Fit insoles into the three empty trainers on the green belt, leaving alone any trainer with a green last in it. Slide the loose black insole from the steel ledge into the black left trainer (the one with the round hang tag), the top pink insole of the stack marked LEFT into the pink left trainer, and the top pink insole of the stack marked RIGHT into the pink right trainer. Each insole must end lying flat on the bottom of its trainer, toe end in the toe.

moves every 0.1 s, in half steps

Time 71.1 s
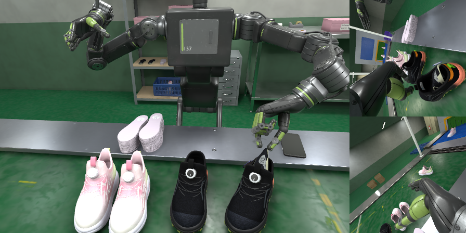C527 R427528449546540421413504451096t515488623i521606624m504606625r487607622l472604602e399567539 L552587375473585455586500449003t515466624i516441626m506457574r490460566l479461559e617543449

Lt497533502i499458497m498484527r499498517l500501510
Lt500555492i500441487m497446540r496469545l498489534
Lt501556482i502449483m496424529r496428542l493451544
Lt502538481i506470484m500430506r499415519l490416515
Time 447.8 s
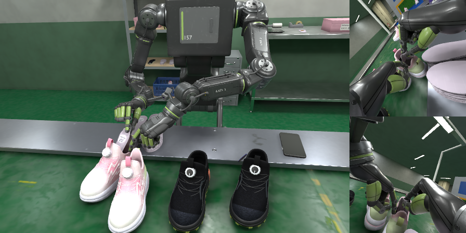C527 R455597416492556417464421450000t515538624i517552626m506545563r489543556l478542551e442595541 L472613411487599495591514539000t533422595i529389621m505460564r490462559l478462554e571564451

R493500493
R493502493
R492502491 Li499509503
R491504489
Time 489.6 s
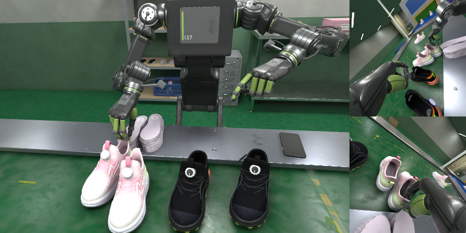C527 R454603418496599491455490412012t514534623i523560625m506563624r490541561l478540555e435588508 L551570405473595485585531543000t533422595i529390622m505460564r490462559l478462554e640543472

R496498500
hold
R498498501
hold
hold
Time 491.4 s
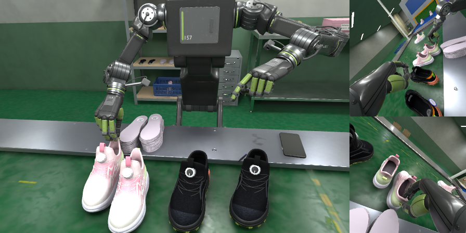C527 R444603417497599490475490404012t516534623i523560625m506563624r490541561l478540555e425583513 L550570405473595485585531543000t533422595i529390622m505460564r490462559l478462554e640543472

hold
hold
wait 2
R500500496
R497500488
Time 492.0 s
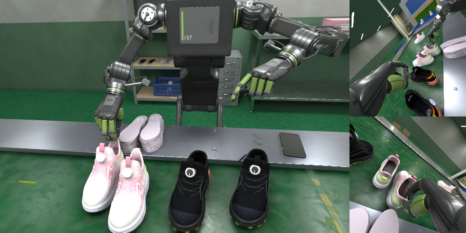C527 R443603417497599490475490404013t515534623i523560625m506563624r490541561l478540555e425583513 L550570405473595485585531543000t533422595i529390622m505460564r490462559l478462554e640543472

R495500482
R496502474
R494504468
R496502479
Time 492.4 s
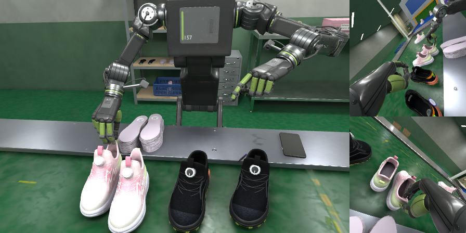C527 R443603411497600490475490404015t515531624i523560625m506563624r490541561l478540555e426583508 L550570405473595485585531543000t533422595i529390622m505460564r490462559l478462554e640543472

hold
hold
R499498503500500500500
hold
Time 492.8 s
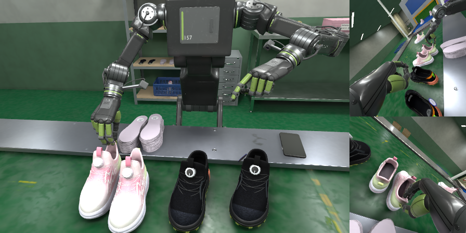C527 R443603411497600491475490404015t515532624i523560625m506563624r490541561l478540555e426582508 L550570405473595485585531543000t533422595i529390622m505460564r490462559l478462554e640543472

hold
hold
hold
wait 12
R500498500
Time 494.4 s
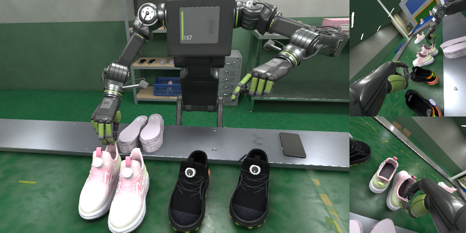C527 R443603411497600491475490404014t515533624i523560625m506563624r490541561l478540555e426582508 L550570405473595485585531543000t533422595i529390622m505460564r490462559l478462554e640543472

R498498497t501502499i500501500
R496500490t500499500i500503500m500501500r500500502l501500502
R495500484t500497501i501505501m500502501r500500503l501499503
R494500480t500498501i501505501m500502501l500499504
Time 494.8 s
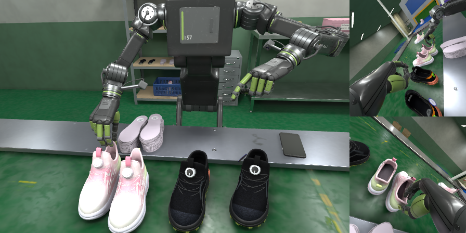C527 R442602408497600491475490404024t514525625i524563625m506564625r490541564l479539558e426582506 L551570405473595485585531543000t533422595i529390622m505460564r490462559l478462554e640543472

R494502475r500500502
R494504475t501506499i500501500m500501500r500500502
R492504476t502511498
R493504481t502512498r500499501l501500500
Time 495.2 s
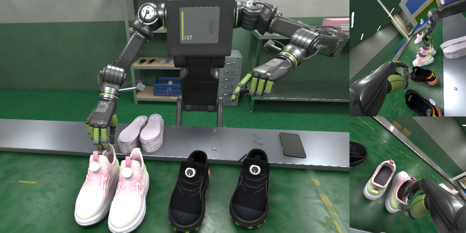C527 R441602403497600491475491404025t515525625i524565625m506565625r490541566l478539560e428581502 L550570405473595485585531543000t533422595i529390622m505460564r490462559l478462554e640543472

R496502486t502509498
R497500492t501509498
Rt501511497
Rt501508498
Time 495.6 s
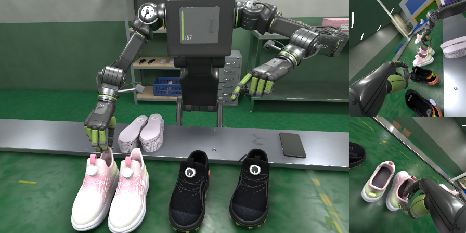C527 R441603401497600491475490404020t515530624i524565625m506565625r490540566l479539559e428580500 L550570405473595485585531543000t533422595i529390622m505460564r490462559l478462554e640543472

R498500501
hold
Rt501500500i500504500m500504500
R500492500t501496500i500506500m500506500
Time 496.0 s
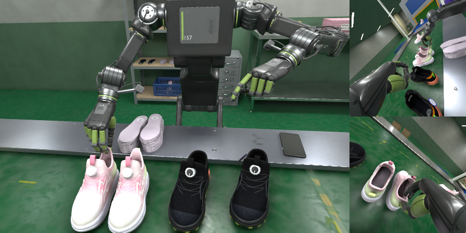C527 R440603401497600491475490404021t516531623i524567625m506567625r490540566l479539559e428580500 L550570405473595485585531543000t533422595i529390622m505460564r490462559l478462554e640543472

R499486503t500494500
R499482503t499493501
R499480503t499493501i500502500m500502500
R496472500t499483501i500514500m500514500
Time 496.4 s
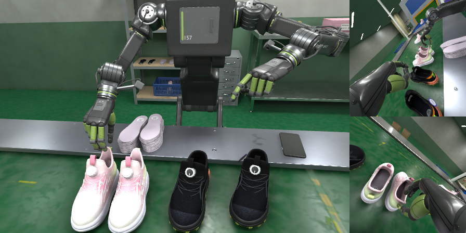C527 R441599401497600490475490404034t515523624i524572625m506572625r490540566l479539559e428580499 L550570405473595485585531543000t533422595i529390622m505460564r490462559l478462554e640543472

R487462499t500473500i500525500m500523500
R483456496t501471500i500529500m500528501
R482454495t501480499m500523500
R470464479497498499500t500488498
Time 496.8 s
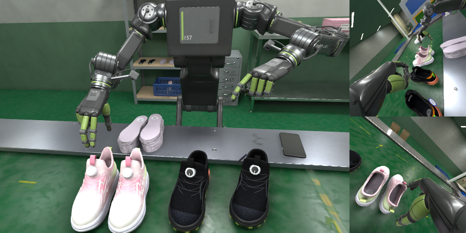C527 R437590399497599490475490404096t516492624i524603625m507603626r490540566l479539559e426576496 L550570405473595485585531543000t533422595i529390622m505460564r490462559l478462554e640543472

R453474459494496502500i500504499
R443480446492494503500
R439482444491494501500
R440482446491494501500t500499500
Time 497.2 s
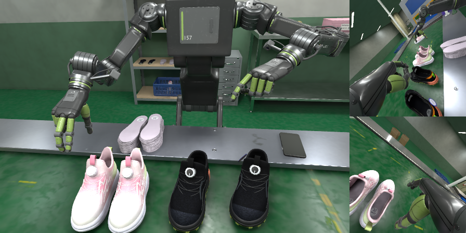C527 R426587389497599486479485403096t515488623i524606624m507606626r490540566l479539559e424570490 L550570405473595485585531543000t533422595i529390622m505460564r490462559l478462554e640543472

R441480447489494502500
R462486465
R485494488
hold
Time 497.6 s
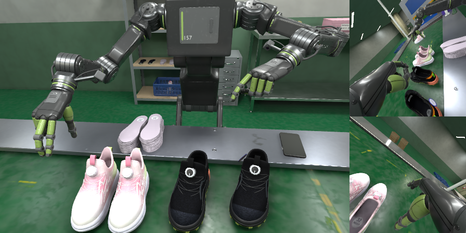C527 R418584381497598481481481404096t515488623i524606624m507606626r490540566l479539559e424566486 L550570405473595485585531543000t533422595i529390622m505460564r490462559l478462554e640543472

hold
hold
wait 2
R501500502
hold
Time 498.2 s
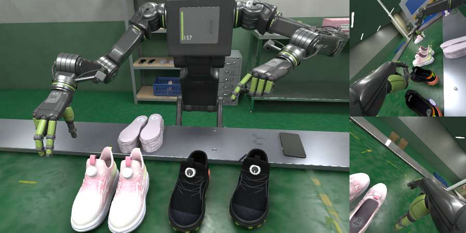C527 R418584381497598481481481404096t515488623i524606624m507606626r490540566l479539559e424566486 L550570405473595485585531543000t533422595i529390622m505460564r490462559l478462554e640543472

R501498502
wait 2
R506486536497502502500 L505496516500496500500
R511476571492504503500 L511494529498492501500
R512472587491504501500 L515492535498492501500
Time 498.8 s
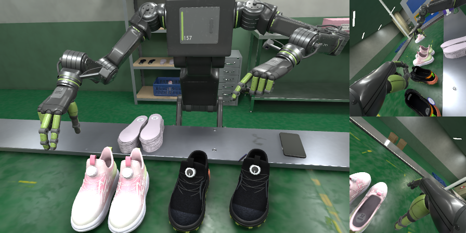C527 R419582388495598478480478405096t515488623i524606624m507606626r490540566l479539559e421569493 L551570407473595484583532546000t533422595i529390622m505460564r490462559l478462554e642541474

R512472587491504501500 L515494535499492503500
R512474582494504502500 L513494532499490503500
R513474581494504502500 L513496532501490502500
R513474581494504502500 L515494531501492502500
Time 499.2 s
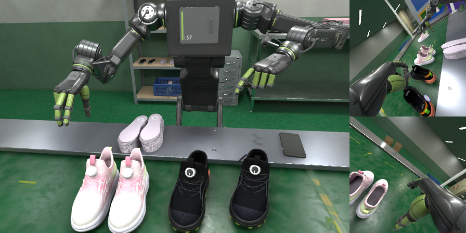C527 R421577403493596473478472406096t515488623i524606624m507606626r490540566l479539559e416573508 L554569414473594482580533551000t533422595i529390622m505460564r490462559l478462554e647538481

R513472584492506503500 L513494532500492500500
R511472585492506503500 L514494534498492501500
R512474580494504502500 L513496532499492503500
R508484550 L508498521
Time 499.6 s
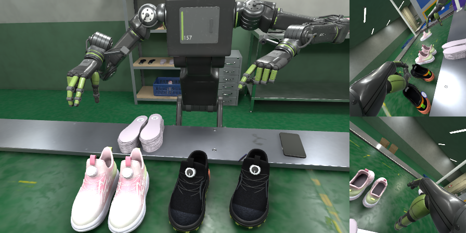C527 R425571423490594467475465410096t515488623i524606624m507606626r490540566l479539559e412575522 L558568421472594479575534556000t533422595i529390622m505460564r490462559l478462554e651534488

hold
hold
hold
hold
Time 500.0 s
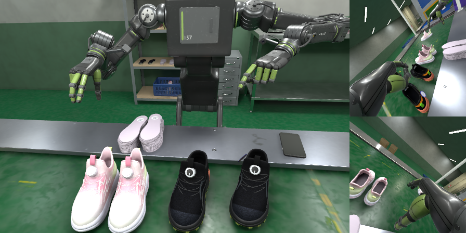C527 R425571425490594467475466410096t515488623i524606624m507606626r490540566l479539559e412574524 L558568422472594480575534557000t533422595i529390622m505460564r490462559l478462554e652533489

R500496504
Lt500501502
Lt499515515i498501501m500502511r500501503l500501501
Lt493547531i495502502m499490541r500502526l502506512
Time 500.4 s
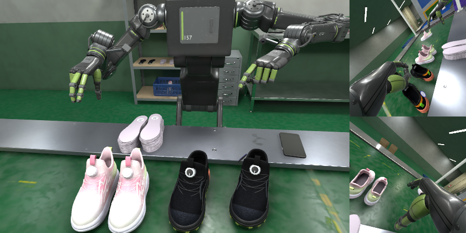C527 R425571425490594467475466410096t515488623i524606624m507606626r490540566l479539559e412574524 L558568422472594480575534557000t533425599i529390622m505461566r490462559l478463554e652533489

Lt487573528i493503502m499459557r497473558l499494540
Lt487567515i494503502m498435547r494439558l495460552
Lt488549499m499444521r498436535l491430534
Lt493525495r500459507l496443510
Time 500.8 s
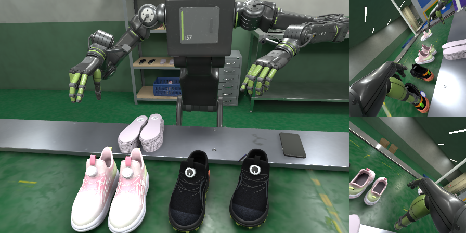C527 R425571425490594467475466410096t515488623i524606624m507606626r490540566l479539559e412574524 L558568422472594480575534557087t519501626i521394624m504405626r486413624l475429609e652533489

Lm500489499r502483498
Lr500490498l501491496
Ll500495497
Ll499495498
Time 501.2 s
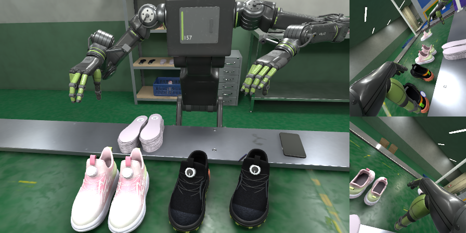C527 R425571425490594467475466410096t515488623i524606624m507606626r490540566l479539559e412574524 L558568422472594480575534556096t515512623i521396625m504394625r487394622l473398604e652533489

Lr500499500
hold
hold
hold
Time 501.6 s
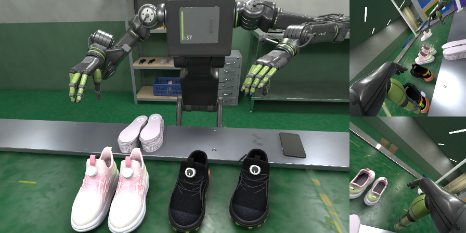C527 R425571425490594467475466410096t515488623i524606624m507606626r490540566l479539559e412574524 L558568422472594480575534557096t515512623i521396625m504394625r487393622l472396602e652533489

hold
hold
hold
hold
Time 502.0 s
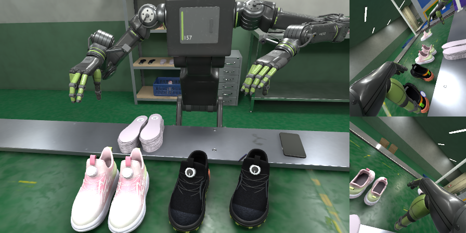C527 R425571425490594467475466410096t515488623i524606624m507606626r490540566l479539559e412574524 L558568422472594480575534557096t515512623i521396625m504394625r487393622l472396602e652533489

done
